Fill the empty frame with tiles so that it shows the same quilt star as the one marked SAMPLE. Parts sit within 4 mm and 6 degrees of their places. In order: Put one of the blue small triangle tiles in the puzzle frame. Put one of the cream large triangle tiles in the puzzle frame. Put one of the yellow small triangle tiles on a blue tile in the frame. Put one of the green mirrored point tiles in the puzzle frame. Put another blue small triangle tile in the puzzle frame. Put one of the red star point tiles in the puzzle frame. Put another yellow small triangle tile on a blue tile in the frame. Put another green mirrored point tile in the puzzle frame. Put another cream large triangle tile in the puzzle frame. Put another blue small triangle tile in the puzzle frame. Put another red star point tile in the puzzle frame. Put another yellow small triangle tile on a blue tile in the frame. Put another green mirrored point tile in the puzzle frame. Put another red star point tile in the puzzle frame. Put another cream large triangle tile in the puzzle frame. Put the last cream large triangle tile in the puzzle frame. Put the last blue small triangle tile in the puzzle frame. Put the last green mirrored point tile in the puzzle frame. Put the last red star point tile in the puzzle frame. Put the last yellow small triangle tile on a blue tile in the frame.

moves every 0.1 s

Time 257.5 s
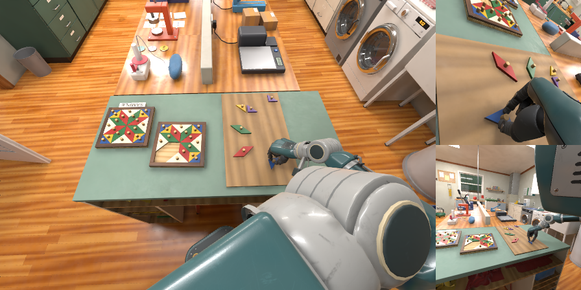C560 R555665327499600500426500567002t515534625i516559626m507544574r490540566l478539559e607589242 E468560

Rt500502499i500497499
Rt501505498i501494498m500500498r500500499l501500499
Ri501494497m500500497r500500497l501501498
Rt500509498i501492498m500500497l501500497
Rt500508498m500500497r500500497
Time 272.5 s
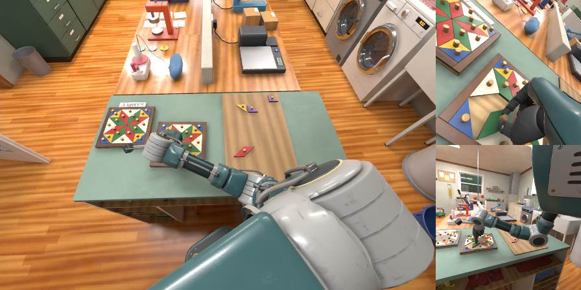C560 R450660337500600500493500600002t516533624i516556626m507544569r490541561l478540555e529631283 E468560

hold
R500500499501500500500e501499504
R500501500501501500500e502497507
R500502500e503497509
R500504500e503497509
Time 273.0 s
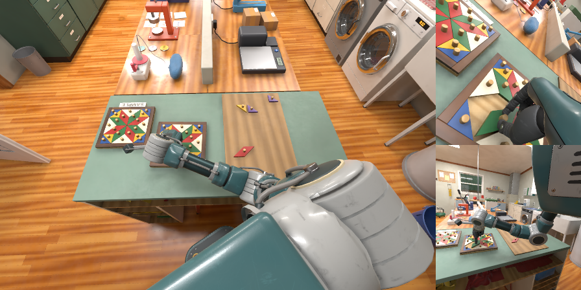C560 R450661337500600501494499600002t517533624i516556626m507544569r490541561l478540555e530630285 E468560

R500505499e504497509
R500504499e503497508
R500502498e502498505
R500501497
hold
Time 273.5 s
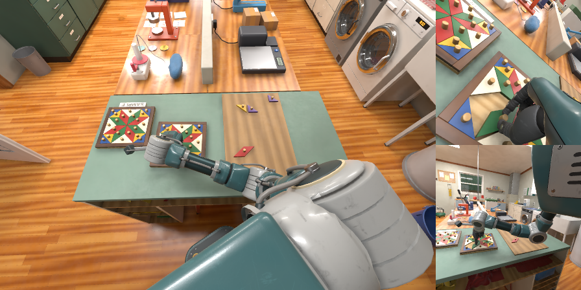C560 R450662337500600501494499600002t517533624i516556626m507544569r490541561l478540555e531629288 E468560

R500500498
R500500499t499504499
hold
hold
R500500498500497500500
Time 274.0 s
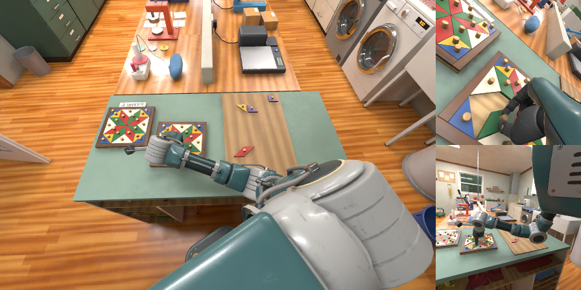C560 R450662337500600501494499600002t516533624i516556626m507544569r490541561l478540555e531629288 E468560

R500500498500495500500t500503500i500497499
Rt500501500i500499500
R500500499t500499500i500501500
Ri500501500
Rt500498500i500502500
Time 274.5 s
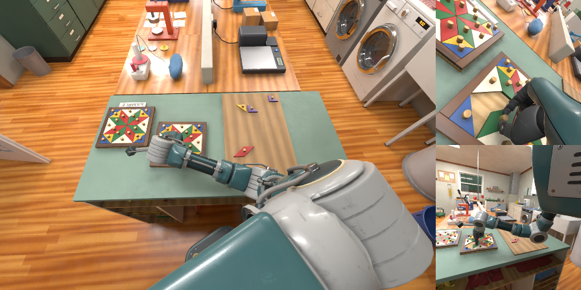C560 R450663337500600500490500599004t515532624i516558626m507544569r490541561l478540555e533629288 E468560

Rt500497500i500503500
R500498499t500494500i499507500m500500501r500500501l500500501
R500491499t500496500i499507499m500500502r500500502l500500502
R500485499t500499500m500499504l501499503
R501482499r500500502l501499503
